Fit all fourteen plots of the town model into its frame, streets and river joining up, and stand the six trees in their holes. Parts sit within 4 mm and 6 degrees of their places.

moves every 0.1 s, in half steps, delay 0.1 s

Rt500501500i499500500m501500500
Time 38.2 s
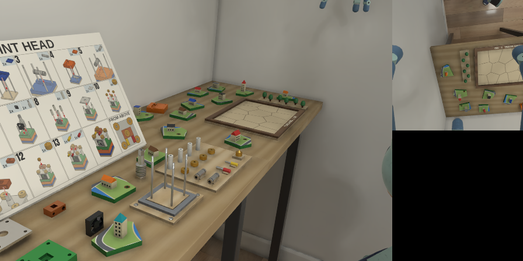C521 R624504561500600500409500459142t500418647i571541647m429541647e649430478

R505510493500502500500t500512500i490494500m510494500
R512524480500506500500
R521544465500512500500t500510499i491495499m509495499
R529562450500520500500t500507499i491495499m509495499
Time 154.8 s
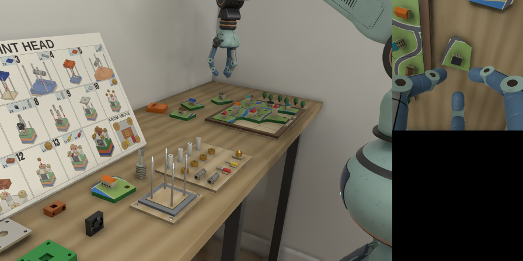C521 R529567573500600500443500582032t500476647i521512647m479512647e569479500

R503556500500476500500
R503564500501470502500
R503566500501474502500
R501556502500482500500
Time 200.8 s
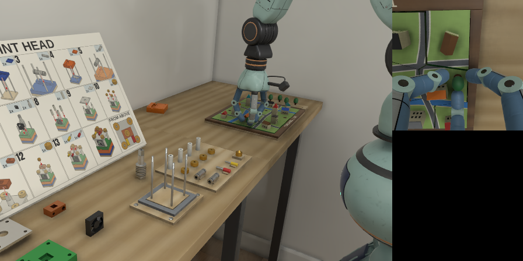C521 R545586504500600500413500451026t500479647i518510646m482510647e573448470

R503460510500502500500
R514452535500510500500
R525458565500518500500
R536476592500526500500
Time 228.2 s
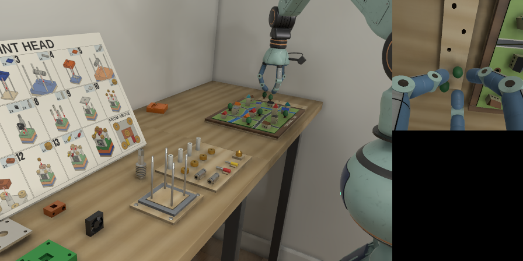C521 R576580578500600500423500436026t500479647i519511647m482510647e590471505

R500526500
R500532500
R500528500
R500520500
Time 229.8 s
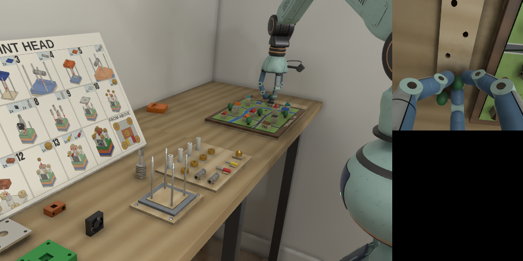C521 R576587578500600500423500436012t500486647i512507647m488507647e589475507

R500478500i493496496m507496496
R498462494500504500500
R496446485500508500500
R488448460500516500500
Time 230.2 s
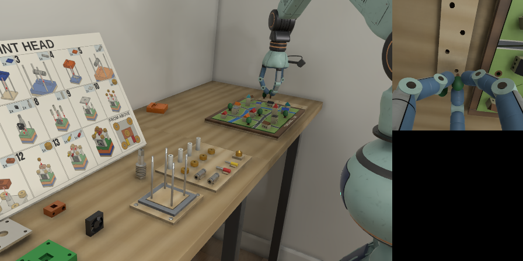C521 R576581577500600500422500437011t500486647i512507647m488507646e589472506

R479466424500528500500
R473484403500536500500
R470494398499538498500
R473502403499534498500
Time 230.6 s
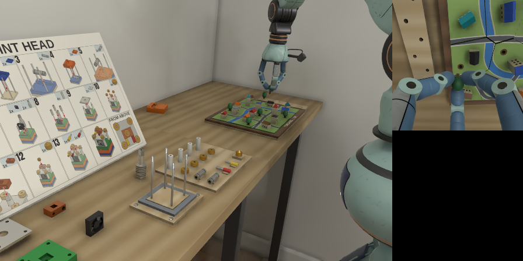C521 R571574560500600501410500456011t500486647i512507647m488507646e588459495

R475508409498530501500
R482518434498520501500
R492528468499510498500
R498526491
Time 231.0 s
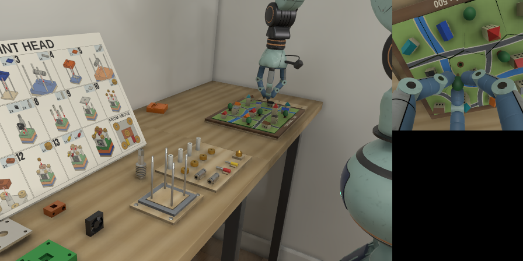C521 R566578543500600501403501475011t500486647i512507647m488507646e584452486

R499512498498500501500
hold
Rm506497497
hold
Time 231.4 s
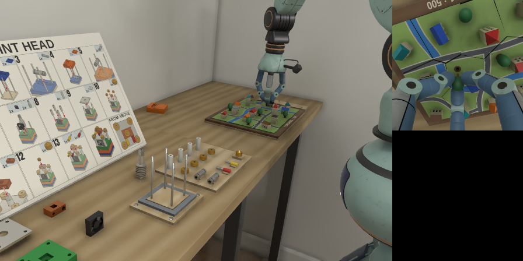C521 R566580543500600500403500475012t500486647i512507647m488507646e584453486

R501504502
R501508502
R501510502
R500512500500498500500
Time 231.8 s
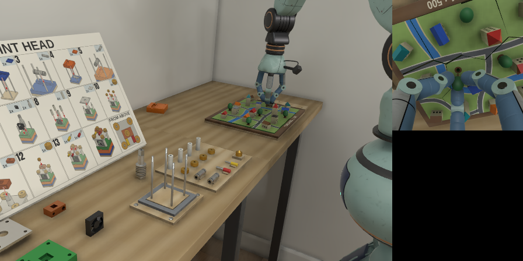C521 R566581543500600500403500474012t500486647i512507647m488507646e584454487

R500512500
R500510500
R500510500
R500510500
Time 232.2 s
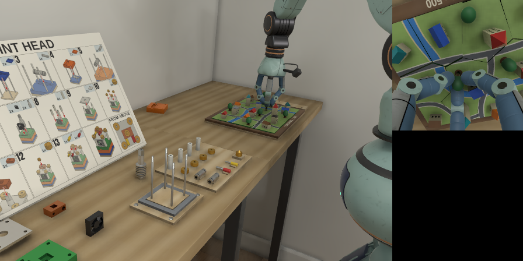C521 R566584543500600500404500474012t500486647i512507647m488507646e583455489

R500510500
R500508500
R500508500
R500508500
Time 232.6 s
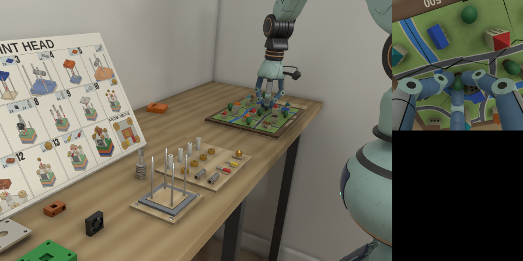C521 R566585543500600500404500474012t500486647i512507647m488507646e583456489

R500506500
hold
hold
Rt500503498i496497498m503498498
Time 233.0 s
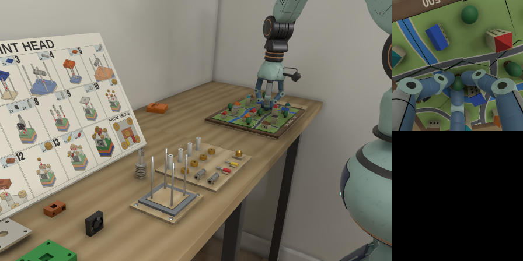C521 R566586543500600500404500474011t500486647i512507646m488507646e583457490

Rt500501500i499500500m501500500
Rt500498500i502501500m499501500
Rt500496500i503502500m497502500
R500502500t500493500i505503500m495503500
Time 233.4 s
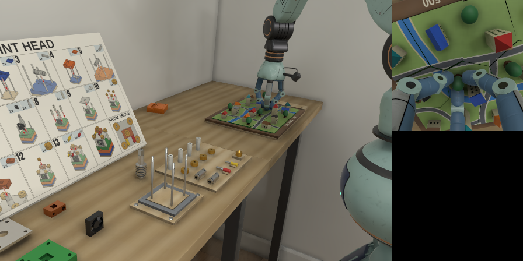C521 R566586543500600500404500474015t500484647i514508647m486508646e583457490

Ri505503500m495503500
Ri503502500m497502500
Rt500499500
R500494500
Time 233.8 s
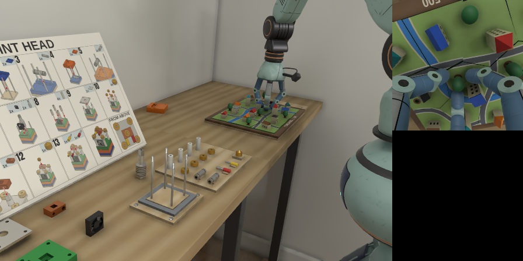C521 R566586543500600500404500474026t500479647i518510647m482510646e582457490

R500478500
R502462509500502500500
R504452530500508500500
R507456559500516500500
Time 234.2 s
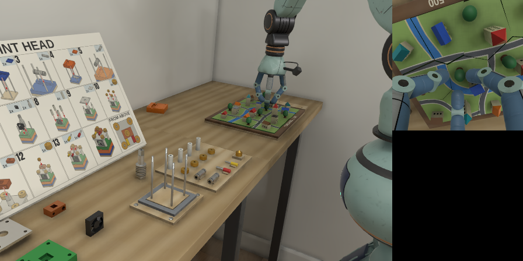C521 R566579546500600500403500476026t500479647i518510647m482510646e584454488

R510474588499522498500
R514492605499526498500
R514500612500530500500
R513502608501528502500
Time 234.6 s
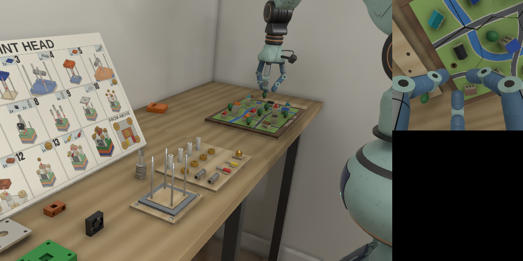C521 R569575567500600499400500496026t500479647i518510647m482511646e586463498

R511506599503524500500
R510514582503516500500
R506524549503508500500
R504524520500504500500
